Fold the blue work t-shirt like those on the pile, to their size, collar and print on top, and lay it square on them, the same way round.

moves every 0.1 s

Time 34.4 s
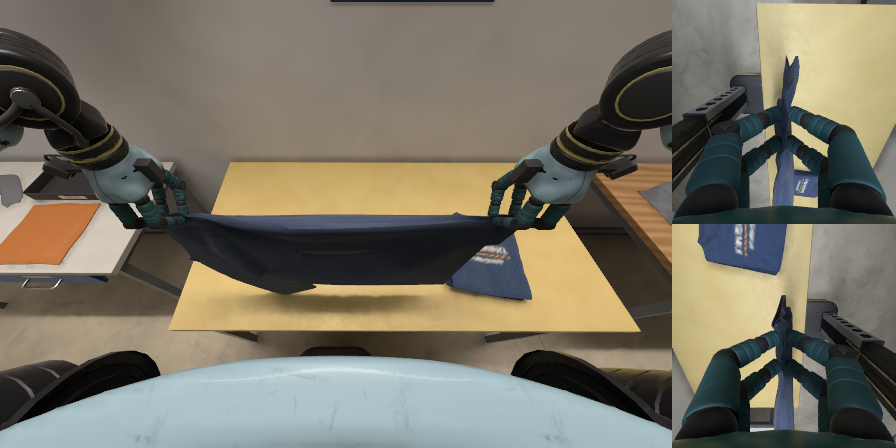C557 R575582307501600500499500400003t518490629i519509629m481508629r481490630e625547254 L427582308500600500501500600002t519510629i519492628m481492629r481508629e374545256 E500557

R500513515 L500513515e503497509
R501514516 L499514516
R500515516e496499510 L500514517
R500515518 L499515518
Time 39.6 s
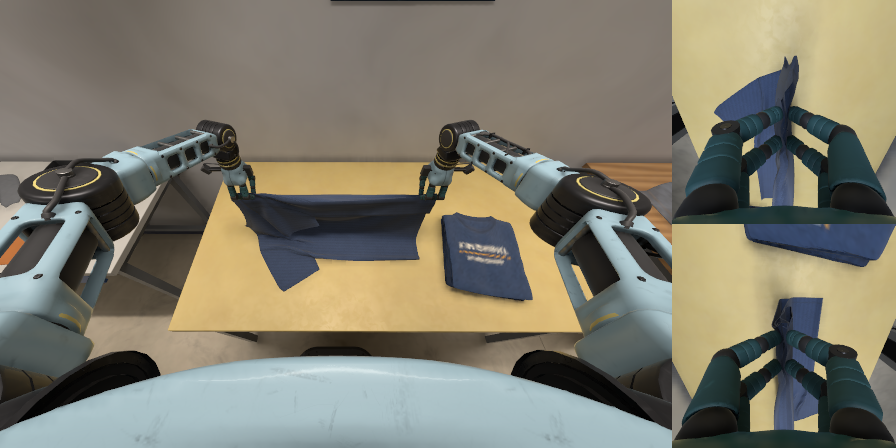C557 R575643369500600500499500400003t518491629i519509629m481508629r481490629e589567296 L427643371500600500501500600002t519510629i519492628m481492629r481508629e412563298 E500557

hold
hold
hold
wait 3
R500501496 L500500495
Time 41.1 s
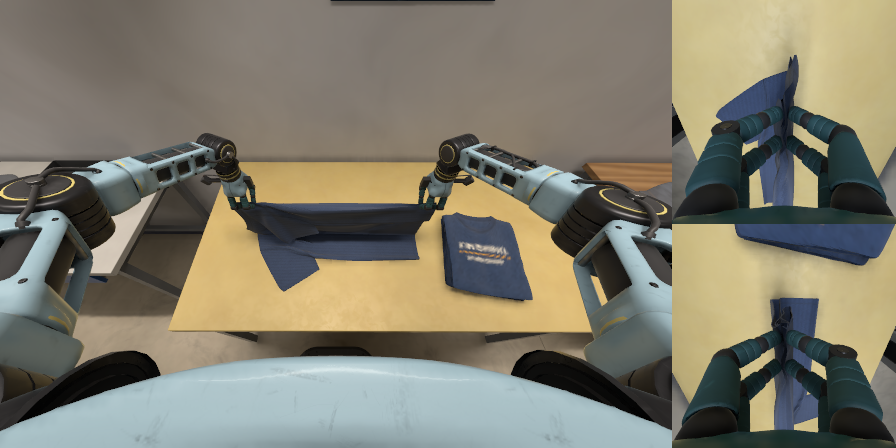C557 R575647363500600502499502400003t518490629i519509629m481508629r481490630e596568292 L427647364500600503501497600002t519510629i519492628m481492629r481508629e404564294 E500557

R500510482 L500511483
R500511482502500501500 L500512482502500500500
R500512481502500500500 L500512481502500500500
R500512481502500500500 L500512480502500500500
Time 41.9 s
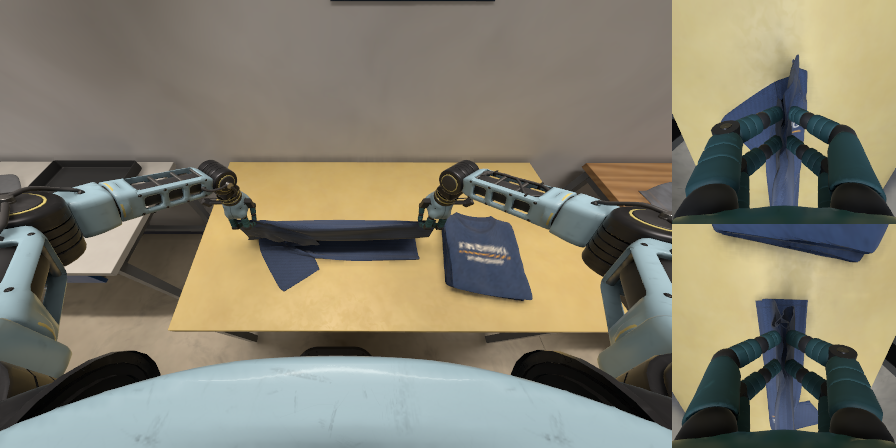C557 R575656351500600507499507400003t518490629i519509629m481508629r481490630e604570284 L427656352499600508501492600002t519510629i519492628m481492628r481508629e396565288 E500557

R500515478503500500500 L500515478503500499500
R500516478 L500515478503500499500
R500517478502500500500 L500516477e493502492
R500517478503500500500 L500517477502500500500e494502493
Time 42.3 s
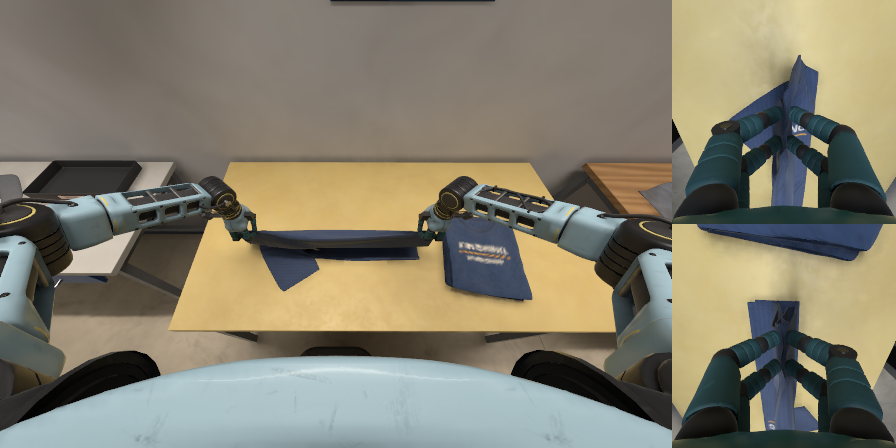C557 R575662345500599510499510401003t518490629i519509629m481508629r481490630e608571280 L427662345500599510501490599002t519510629i519492628m481492628r481508629e392566285 E500557

R500517477 L500517478503500500500
R500517477503500501500 L500517478503500500500
R500517477503500501500 L500517478503500500500
R500517478 L499517477
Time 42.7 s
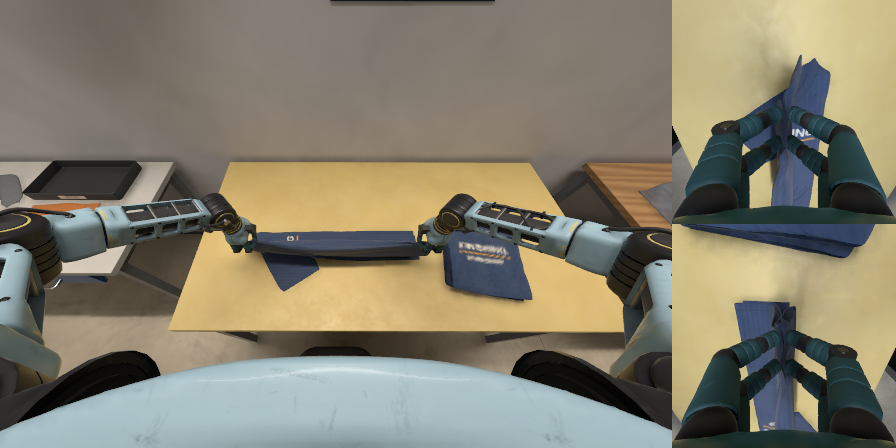C557 R575668338500599513499513401003t518490629i519509629m481508629r481490630e610572276 L427668339500599514501486599002t519510629i519492628m481492628r481508629e390567282 E500557

R500517478503500500500 L500518478503500500500
R500517479 L500518478
R500518479503500500500 L500518479503500500500
R500517480503500500500 L500517479
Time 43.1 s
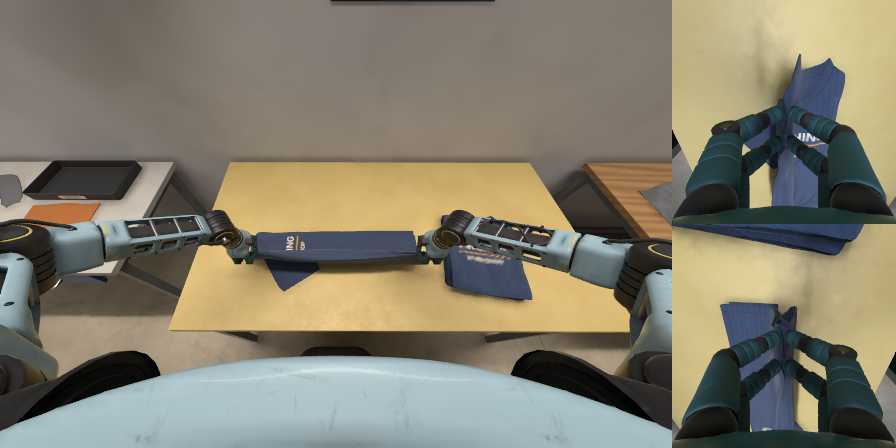C557 R575673332500599516499516401003t518490629i519509629m481508629r481490630e612574273 L427673333499599516501484599002t519510629i519492628m481492628r481508629e389569279 E500557

R500517480503500500500 L500516480503500500500
R500516481 L500516481
R500516481502500500500e501503496 L500516481503500500500
R500515482502500500500 L500516482
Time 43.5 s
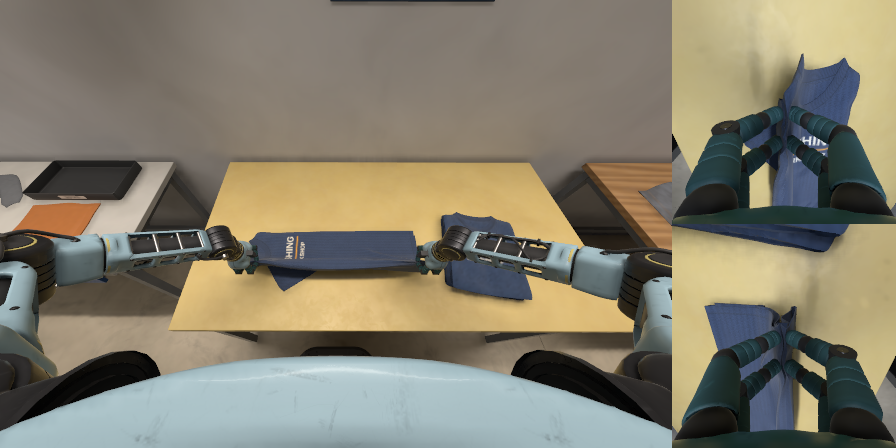C557 R575679325500598519499519402003t518490629i519509629m481508629r481490630e613576271 L427679326499598519501481598002t519510629i519492628m481492628r481508629e388572277 E500557

R500515483503500500500 L499515483503500500500
R500515483 L499515484
R500514484503500500500m500465473 L499514484502500500500
R500513485 L500513484502500499500
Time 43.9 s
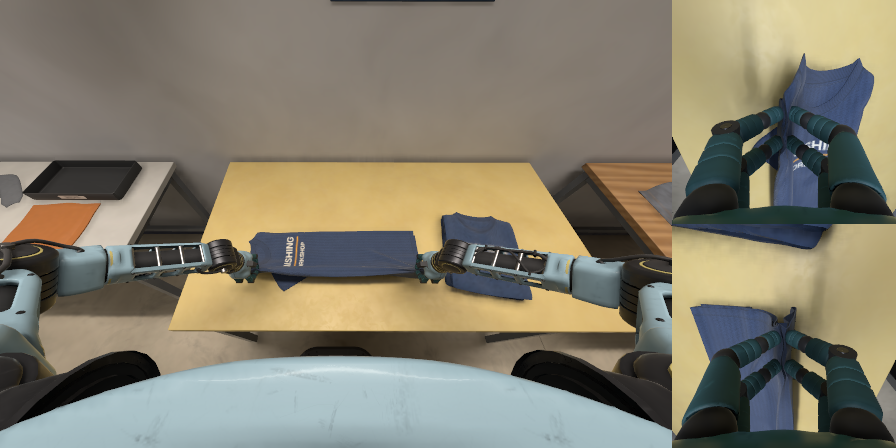C557 R575684320500598521499521402002t518490629i519509629m481508629r481490630e613577269 L427684321499598521501479598002t519510629i519492628m481492628r481508629e387574275 E500557

R500512486502500500500 L500512486502500499500
R499511487 L500511487502500500500
R500511488502500500500 L500511488502500500500
R500510489 L500510489
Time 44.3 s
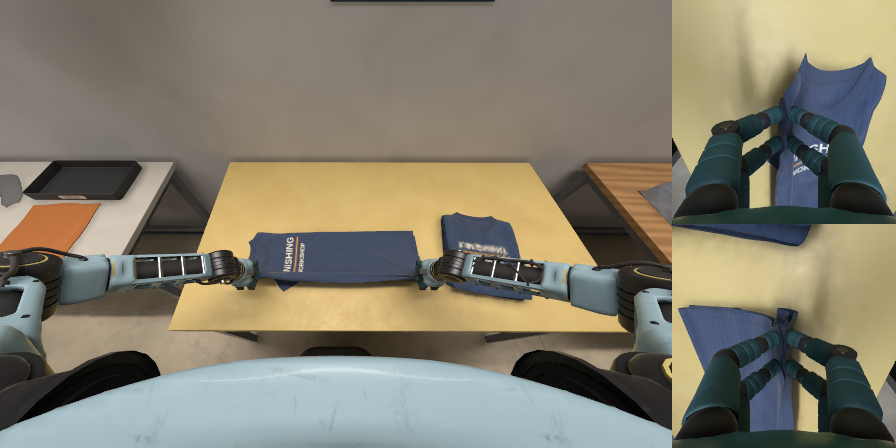C557 R575688316500597523499523403002t518490629i519509629m481508629r481490630e613579268 L427688317500597523501477597002t519510629i519492628m481492628r481508629e387577273 E500557

R500509490502500500500 L500509490
R500508491 L500508491501500500500e502503500
R500507492 L500507492501500500500
R500504494501500500500 L500504494
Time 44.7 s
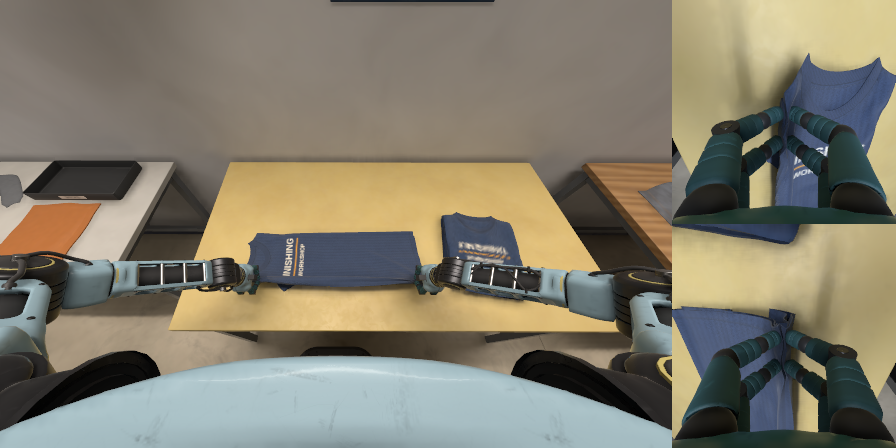C557 R575691314500597524499524403002t518490629i519509629m481508629r481490630e612581266 L427691315500597524500476597002t519510629i519492628m481492628r481508629e388578272 E500557

R500502496 L500502496501500500500
hold
hold
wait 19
R500500497 L500500497
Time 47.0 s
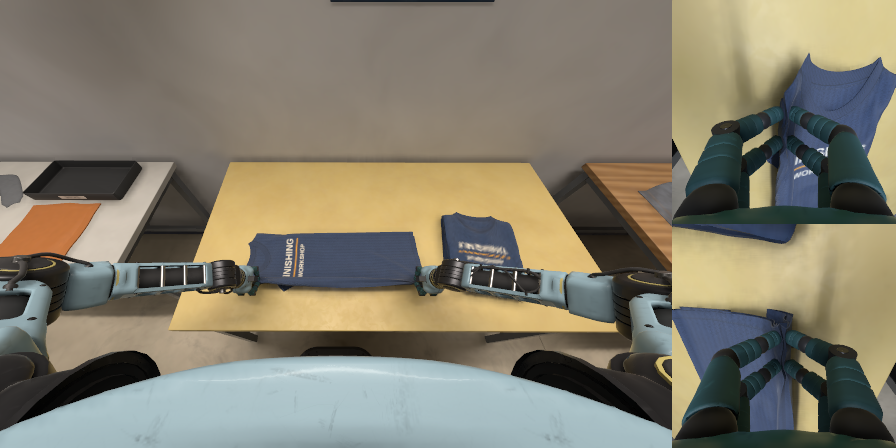C557 R574692313500597525499525403002t518490629i519509629m481508629r481490630e612581266 L427692314500597525501475597002t519510629i519492628m481492628r481508629e388579272 E500557

R500500495 L500500495
R500501492 L500501492
R500502490 L500502490
R500503489 L500503488
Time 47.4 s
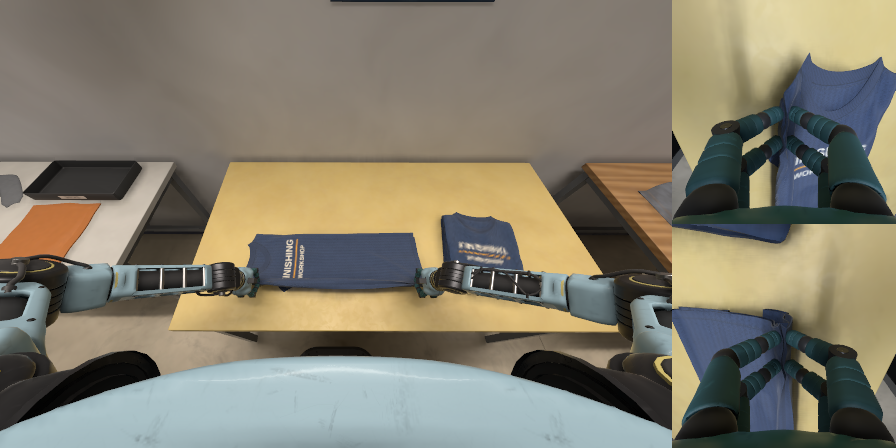C557 R574692311500597525499525403002t518490629i519509629m481508629r481490630e613581265 L427692313500597525501475597002t519510629i519492628m481492628r481508629e387579271 E500557

R500504488 L500504488
R501506488 L500506488
R501507489 L500507489
R501508490 L500509490
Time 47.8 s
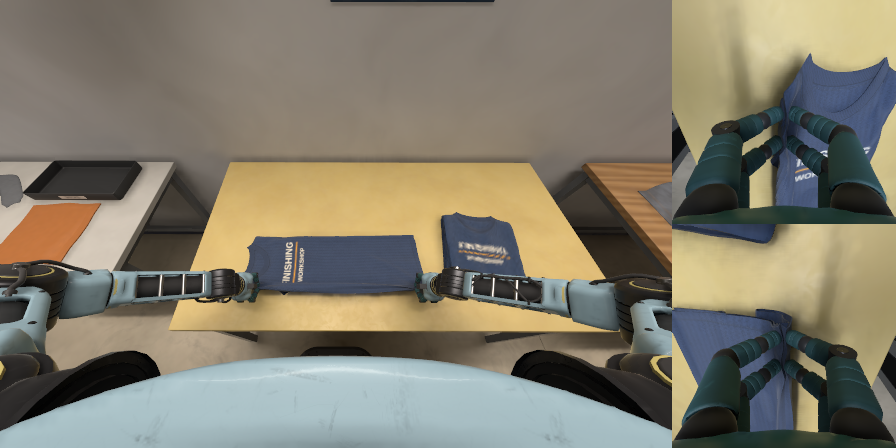C557 R575694308500597525499525403002t518490629i519509629m481508629r481490630e613582264 L427694309500597525500475597002t519510629i519492628m481492628r481508629e387580270 E500557

R500509491 L500509491
R500510492 L500510492499500500500
R500510494 L500510493
R500510495 L500510495
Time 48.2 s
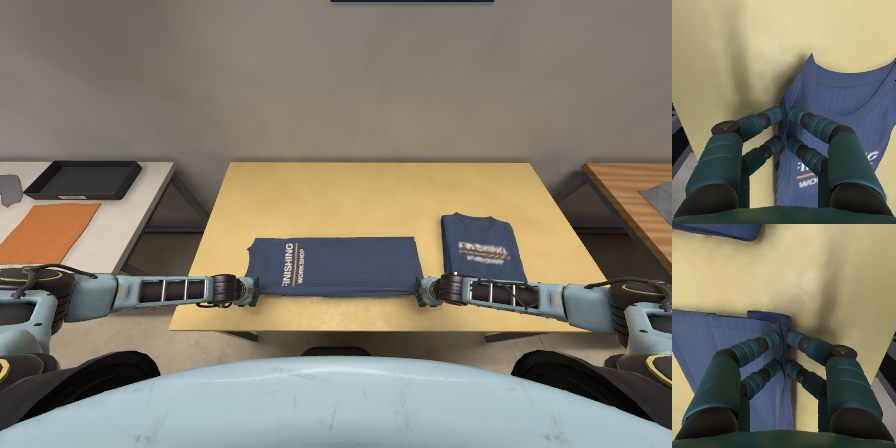C557 R575697306500597525499525403002t518490629i519509629m481508629r481490630e612584263 L427697307500597524501476597002t519510629i519492628m481492628r481508629e388582269 E500557

R500510496 L500509496
R500508498500500500500 L500508497
R500507498 L500507498
hold
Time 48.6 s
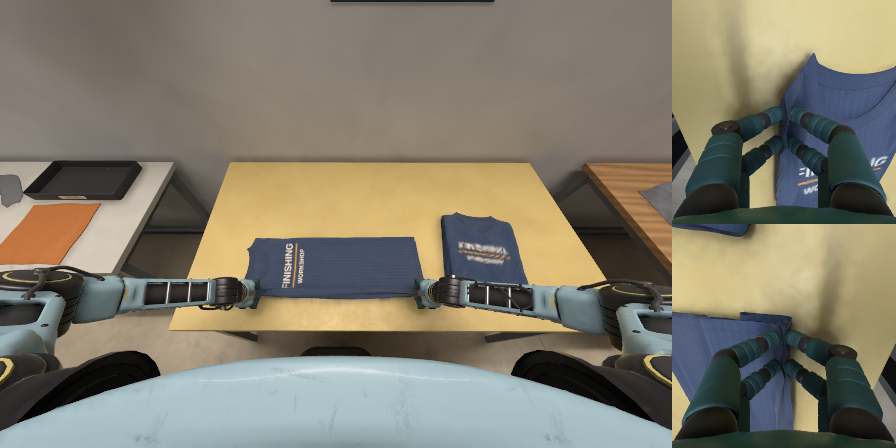C557 R575700305500597524499524403002t518490629i519509629m481508629r481490630e611586264 L427700306500597524500476597002t519510629i519492628m481492628r481508629e389584269 E500557

hold
hold
hold
R500500499499500500500t500524485i500465474m500466474r500537472
R500500498t500524486i500466475m500467475r500536473 L500500498499500500500t500475485i500534474m500534474r500465474
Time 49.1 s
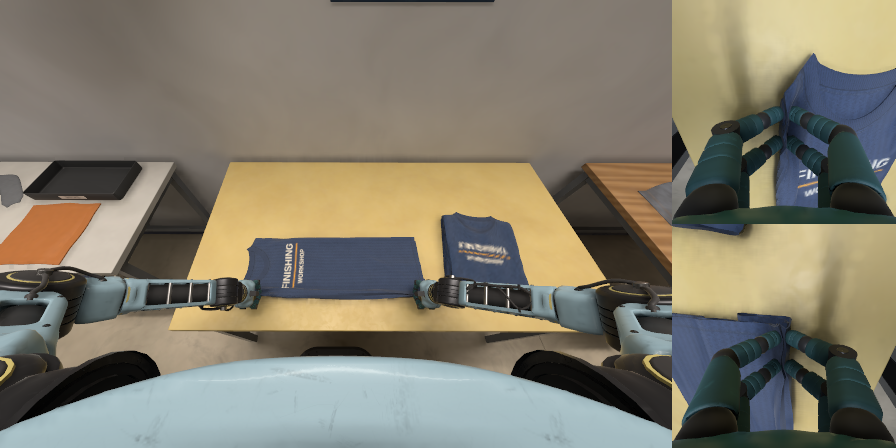C557 R575701305500597524499524403002t518490629i519509629m481508629r481490630e611586264 L427701306500597524500476597002t519510629i519492628m481492628r481508629e390585270 E500557

R500500497498500500500t500518491i500473484m500474484r500529482 Lt500481490i500527483m500527483r500473483
Rt500503498i500492496m500493496r500509495 L500500497498501500500t500495498i500507497m500507497r500492496
R500499496498500500500t500493502i500507502m500508502r500495501 L500499496t500506501i500492502m500492502r500507502
R500499496t500489502i500511502m500512502r500490501 L500499495498500500500t500510502i500487503m500487503r500512503
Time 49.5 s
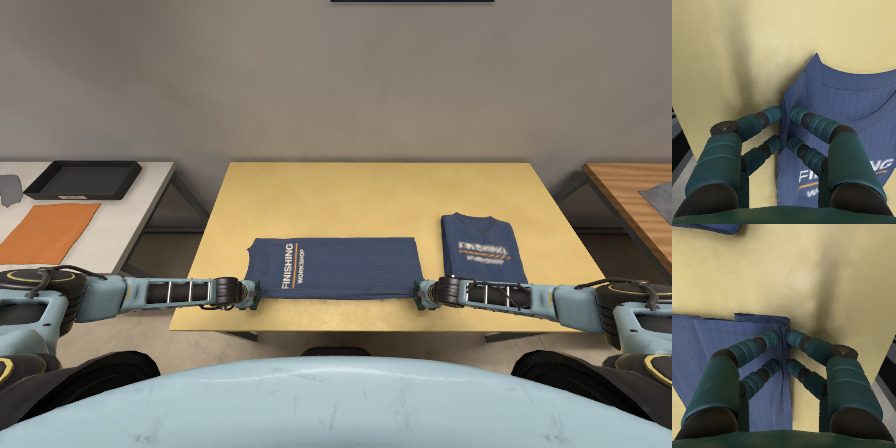C557 R575701304500598522499522402009t518487630i519511630m481512629r481487630e610586264 L427701305500598522501478598008t518513630i519489629m481489629r481511629e390584270 E500557

R500499495498500500500t500488502i500514502m500514502r500489501 L500500495t500512502i500485503m500485503r500515503
R500500494i500510501r500490500 L500500495498500500500m500490501r500510501
R500500494498500500500t500495500i500507500m500507500 L500500494t500505500i500493500m500494500r500507500
R500500494t500495500i500506500m500506500r500494500 L500500494498500500500t500504500i500495500m500495500r500505500
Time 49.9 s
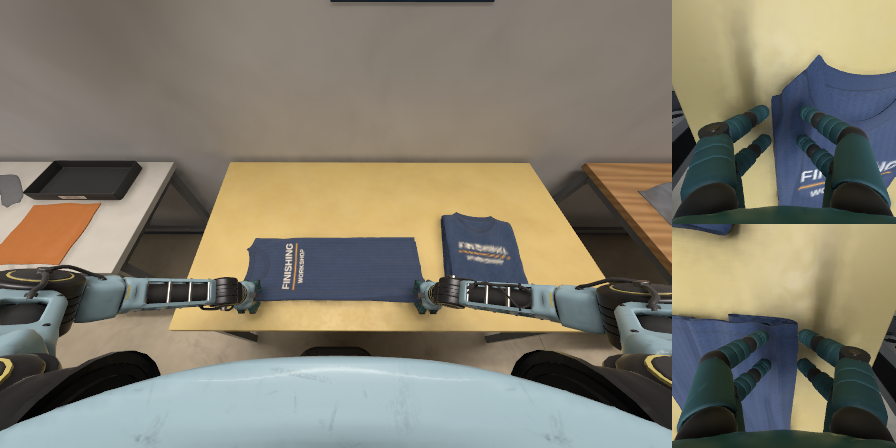C557 R575701302500598520499520402031t518476631i519523631m481524631r481477631e611586264 L427701303500598520501480598031t518524631i519476631m481477631r481523631e390584270 E500557

R500500494498499500500 L500500493t500504500m500495500r500505500
R500500494 L500500493498500500500i500497500e501498504
R500500493498500500500 L500500493m500498500
R500500493498500500500 L500500494498500500500
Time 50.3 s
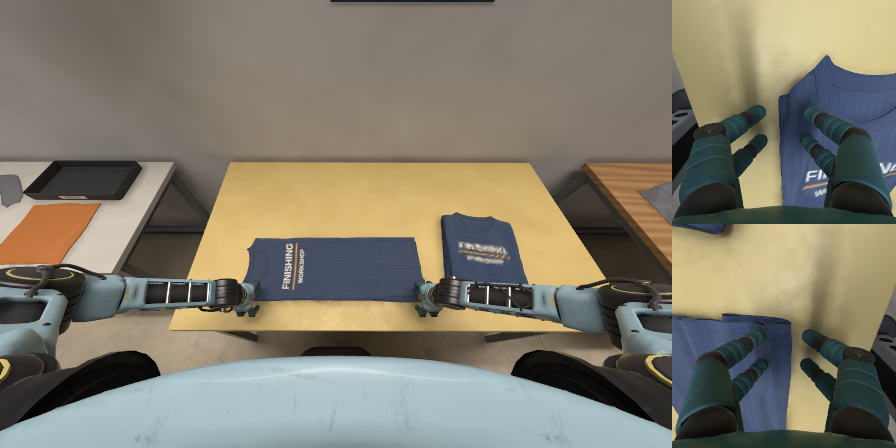C557 R575701301500598518500518402038t518473631i519527631m481527631r481473631e611585264 L427701301500598518501482598038t518527631i519473631m481473631r481527631e390584270 E500557

L500500495
hold
hold
hold
R500494499 L500494499
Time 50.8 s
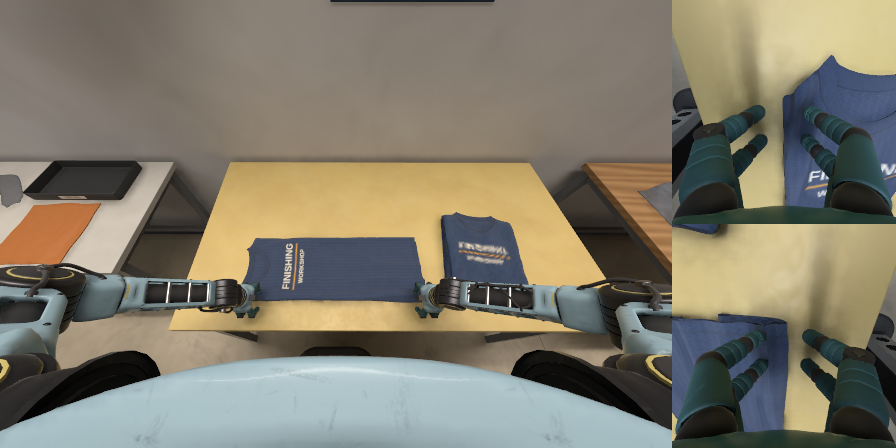C557 R575701300500599517500517401038t518473631i519527631m481527631r481473631e611585264 L427701301500599517501483599038t518527631i519473631m481473631r481527631e390583271 E500557

R499488499 L500488499
R498482500500501500500 L501482499
R497480500500502500500 L502480499500499500500
R496477502500504500500 L504478499500496499500
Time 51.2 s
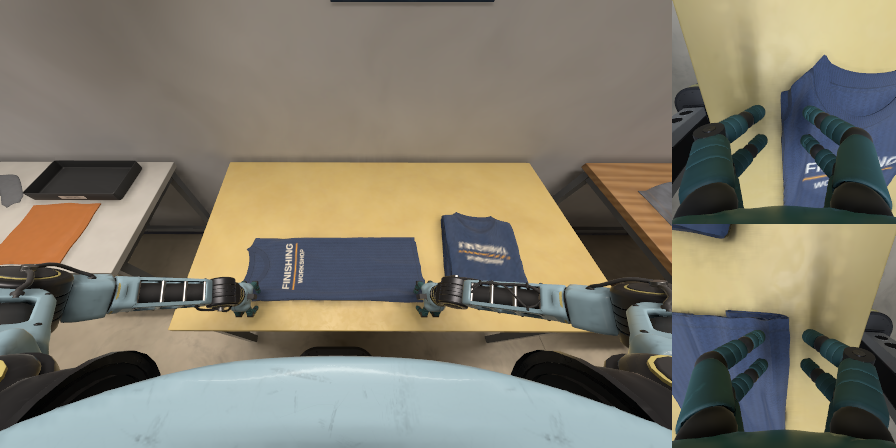C557 R574697300500599517499517401038t518473631i519527631m481527631r481473631e613582263 L427697301500599517501483599038t518527631i519473631m481473631r481527631e387581270 E500557

R494476504499507501500 L506476500499493499500
R491473506499510501500 L508473501499490499500
R489472508499512501500i500501500m500501500r500499500 L510472501499488499500m500499500
R486470510499513501500 L513470501499487499500
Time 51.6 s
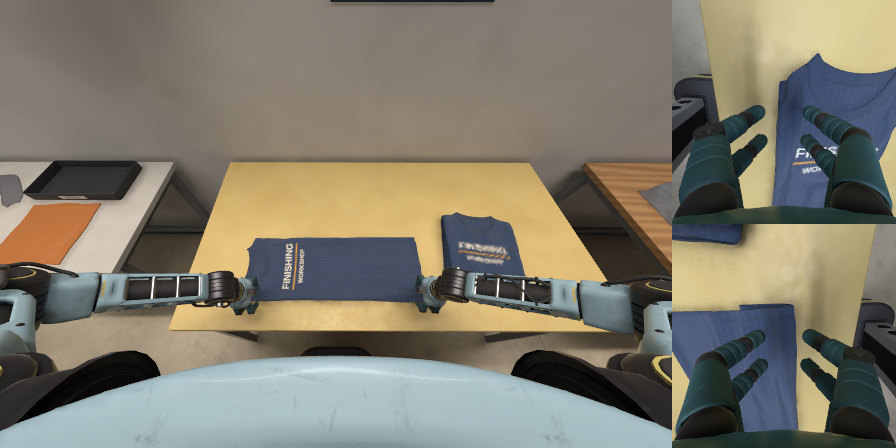C557 R572688302501599516489516402038t518473631i519527631m481527631r481473631e615579263 L429688301499599516491484598038t518527631i519473631m481473631r481527631e384577268 E500557

R483469512499514501500t500499500 L516469501499486499500t500501500i500499500r500501500
R479468515499515501500i500501500r500499500 L519468501499485499500m500499500e498492503
R476467517499515501500t500498500i500501500m500501500r500498500 L522467501498484498500t500502500m500499500e500492506
R472467520498516502500 L526467502498484498500i500499500r500501500
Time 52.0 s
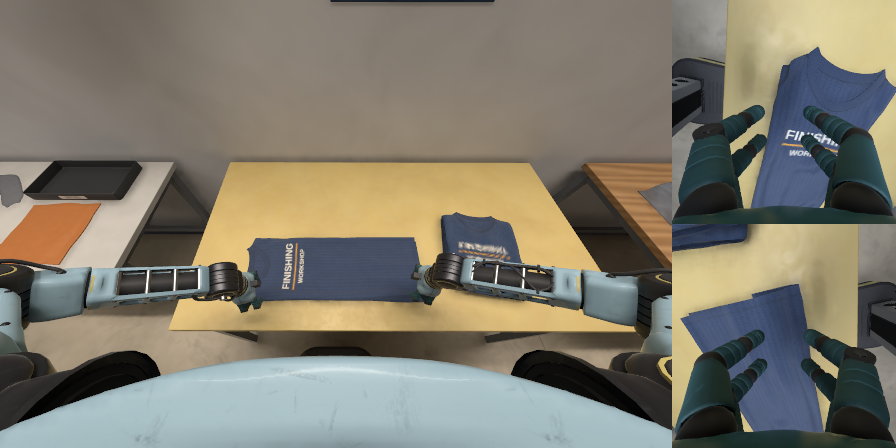C557 R565678307502599515473515405040t518472631i519528631m481528631r481472631e615577265 L435678302498599515474485596040t518528631i519472631m481472631r481528631e383574268 E500557

R469466523498517502500i500502500m500502500 L529466503498483498500t500502500i500498500m500498500r500502500
R465466525498517502500t500499500r500499500 L532466503499483499500
R463466527499518501500t500498500i500502500m500502500r500498500 L535466503499482499500m500498500
R460467529499518501500 L537467503498482498500t500501500
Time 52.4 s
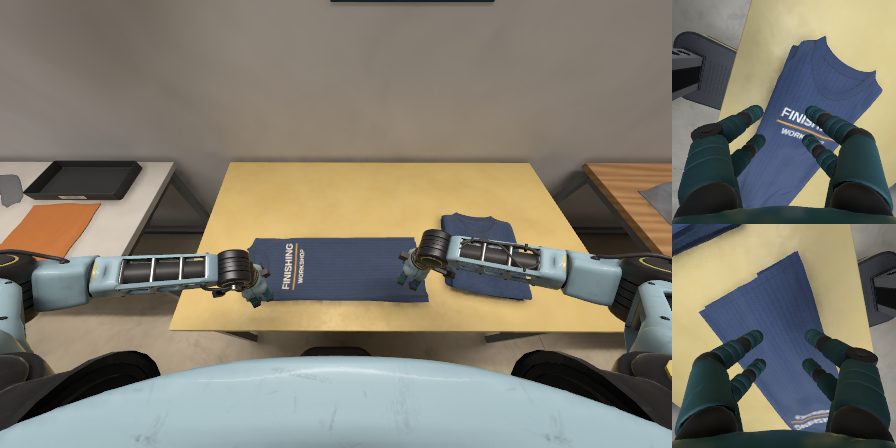C557 R555667315503599512455512412043t518470631i519530631m481529631r481471631e611578271 L445667302497599513456487589043t518530631i519470631m481470631r481530631e385574271 E500557

R458467531499519501500i500502500m500502500r500498500 L539468504498482498500t500502500i500498500m500498500r500502500
R456468533498519502500 L541468504498481498500
R455469533498519502500t500499500i500502500m500502500r500498500e464502535 L542469504498481498500i500498500m500498500r500502500e524505527
R454470534499519502500 L543470503498481498500
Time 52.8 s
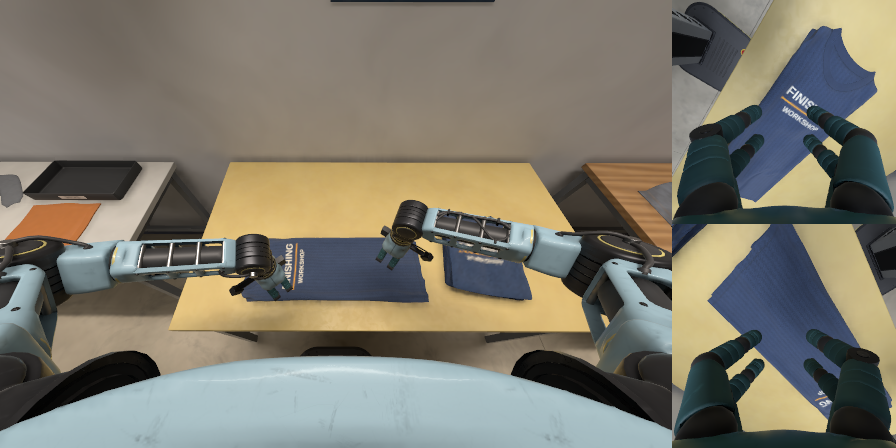C557 R541656326504600509436509424046t518469631i519531631m481531631r481469631e601580282 L458656304497599510437490577046t518531631i519469631m481469631r481531631e391576278 E500557

R454471533499519502500t500498500i500502500m500502500r500498500 L543472504498481498500t500501500i500498500m500498500r500502500
R454473533499519502500 L542474504498481499500
R455474532499519502500t500498500m500502500 L541475503498481499500t500502500i500498500r500502500
R457476531499518502500i500501500r500499500 L540476503499482498500m500499500
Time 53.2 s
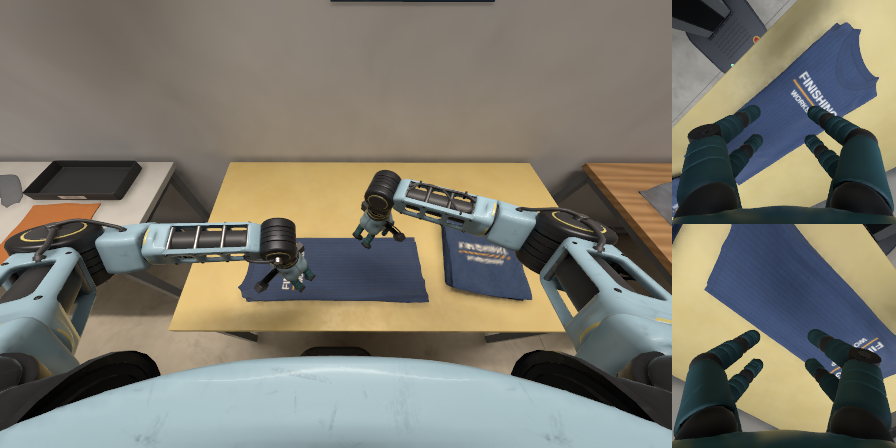C557 R526648337504600506421507439049t518467631i519533631m481533631r481467631e587580292 L472647305496600507422493562049t518532631i519467631m481467631r481533631e401578286 E500557

R460478529499518502500i500502500r500498500 L538478503499482498500t500502500m500498500r500502500
R463480527499518501500t500499500 L536480503499482498500i500499500
R465481524499517501500i500501500r500499500 L533482502498482498500m500499500
R468483522500517501500 L530483502499483498500
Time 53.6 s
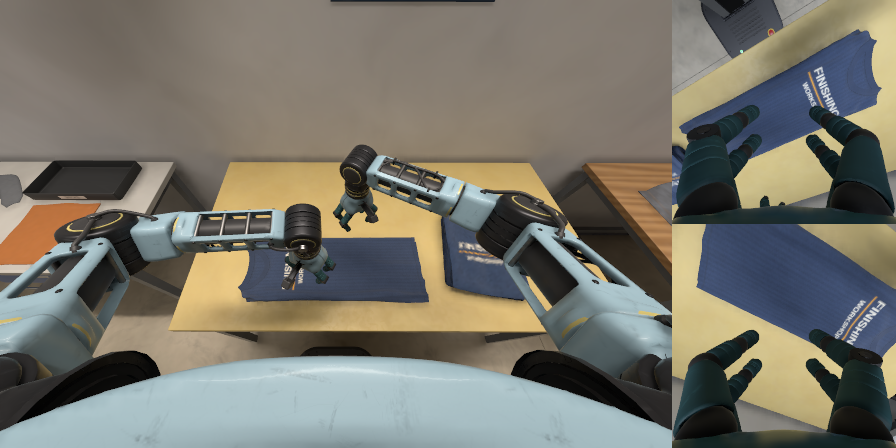C557 R514641346503600504411505455051t518466631i519534631m481533631r481466631e572579298 L483641306497600505412495547051t518534631i519467631m481466631r481534631e411580292 E500557

R472485520500516502500 L526485502499484498500
R476486517500516502500 L523487502499485498500
R479488515500515502500 L520488501499486498500
R483489512500514501500 L517490501499486499500
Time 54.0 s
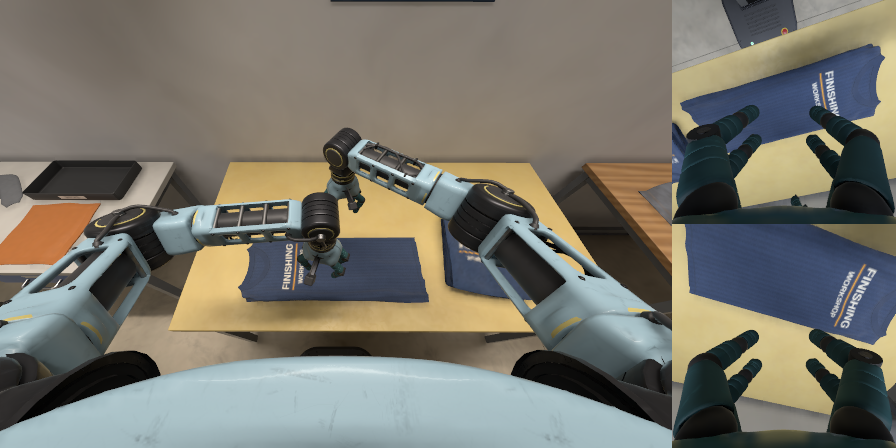C557 R504636353502600502403502474052t518466631i519534631m481533631r481466631e560576301 L492636307498600502404498528051t518534631i519466631m481466631r481534631e418582294 E500557

R486491510500513501500 L514491500499487499500
R489492507500512501500 L511493500499488499500e509499504
R491493506500511501500 L509493499499489499500
R494494504500510501500 L507494499500489499500e505504500
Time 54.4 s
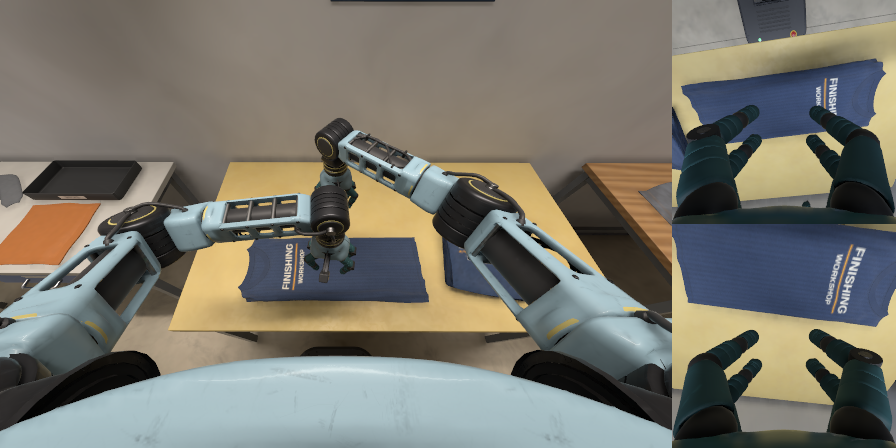C557 R500634356501600501401501488052t518466631i519534631m481533631r481466631e553574302 L496633308499600501401499514051t518534631i519466631m481466631r481534631e422582296 E500557

R496495502500510501500 L505495499500490499500e505512495
R498496500500509501500 L503496499500491499500e505519490
R499497499500507501500 L501497499500493499500e505521488
R500498499500505500500
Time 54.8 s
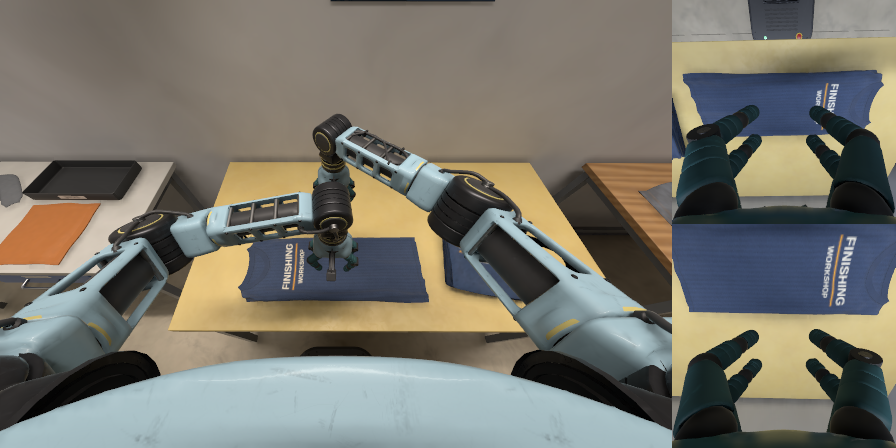C557 R498632357500600500400500499052t518466631i519534631m481533631r481466631e551573302 L498632308500600500400500503052t518534631i519466631m481466631r481534631e423586293 E500557

L500499499500498500500
R500499499500501500500
hold
hold
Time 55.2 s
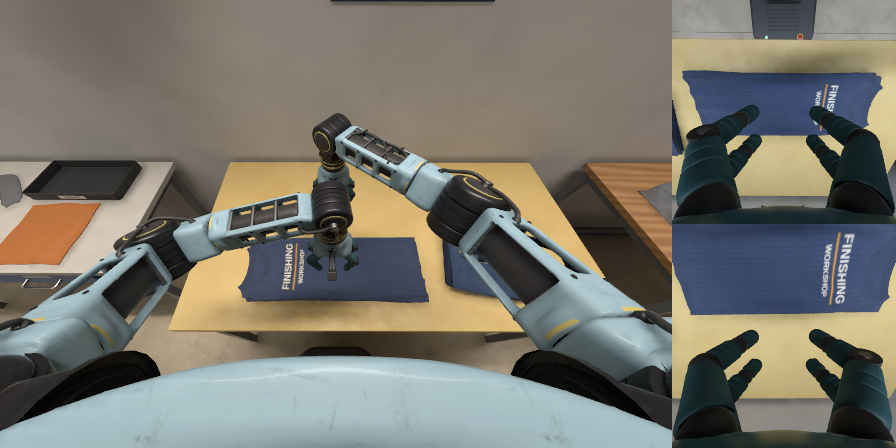C557 R498632357500600500400500501052t518466631i519534631m481533631r481466631e551573302 L498631308500600500400500501052t518534631i519466631m481466631r481534631e424588292 E500557

R501499498
hold
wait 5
R501499498
hold
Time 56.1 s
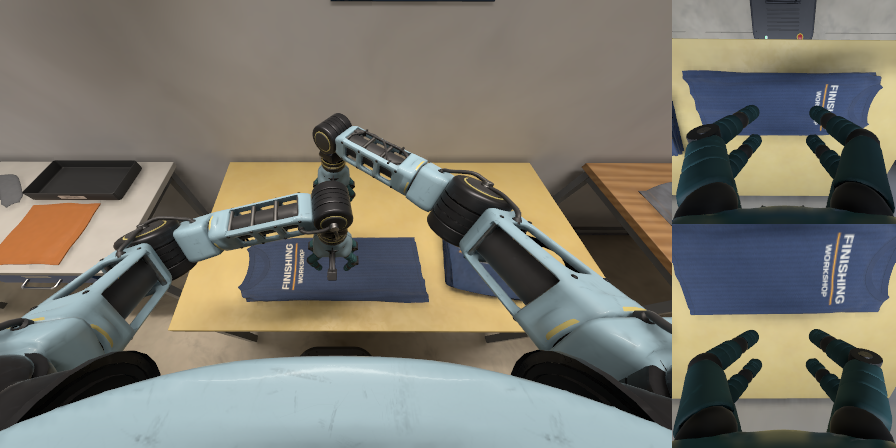C557 R498632357500600500400500501052t518466631i519534631m481533631r481466631e551573302 L498631308500600500400500501052t518534631i519466631m481466631r481534631e424588292 E500557

hold
hold
R500500498
R500502498 L500502499e501505498
R500506498e498504501 L500507499e501509498
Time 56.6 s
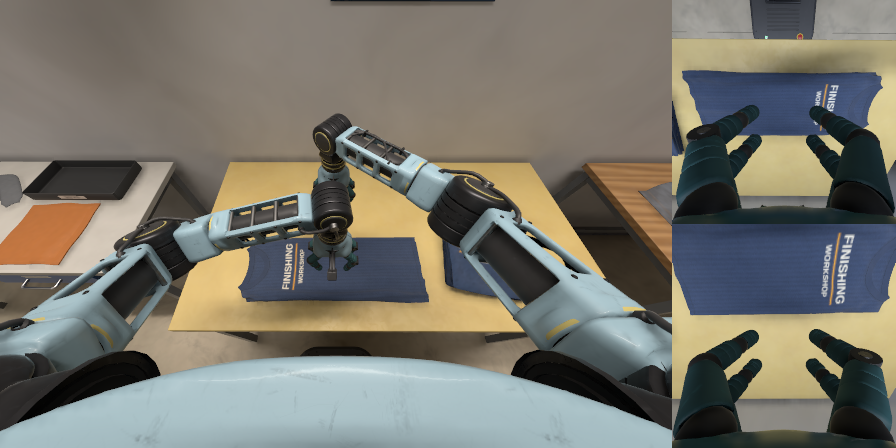C557 R498632357500600500400500501052t518466631i519534631m481533631r481466631e551573302 L498632308500600500400500501052t518534631i519466631m481466631r481534631e424588292 E500557

R501511498e498510501 L500512498e501514499
R501517499e499516501 L501518498e500519500
R501522499e498522500 L501523499e500523500
R501528499e497526500 L501528499e500526500
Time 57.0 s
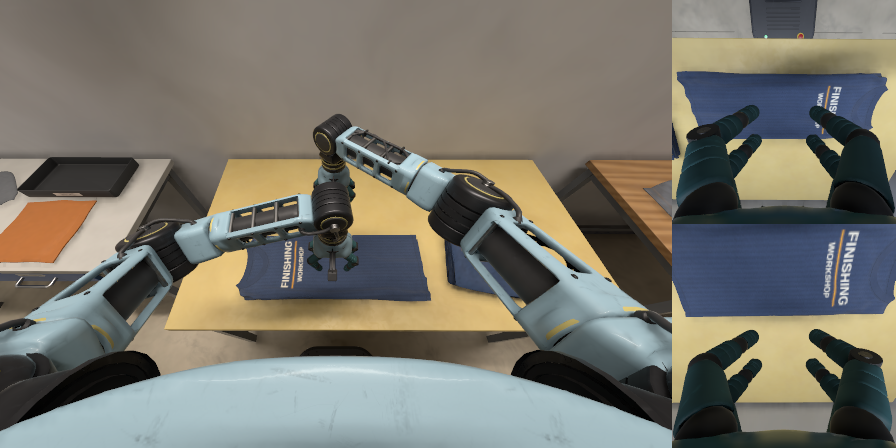C557 R498632357500600500400500501052t518466631i519534631m481533631r481466631e552571302 L498632308500600500400500501052t518534631i519466631m481466631r481534631e424588292 E500557

R500531498e497528499 L500531499e500528499
R500531498e497528499 L500531499e499528499
R500529498e497527500 L500529499e500527499
R501525499e498526500 L500526499e500526500
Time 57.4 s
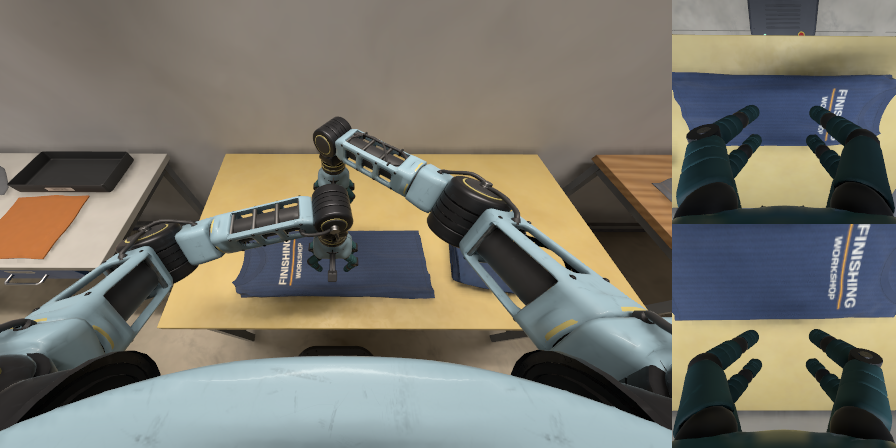C557 R498634357500600500400500501052t518466631i519534631m481533631r481466631e551572302 L498633308500600500400500501052t518534631i519466631m481466631r481534631e424588292 E500557

R501525499e498526500 L500525498e500526500
R501526499e498526500 L500526498e500526500
R500526498e498526500 L500526499e500526500
R500525498e498525500 L500525499e500526501
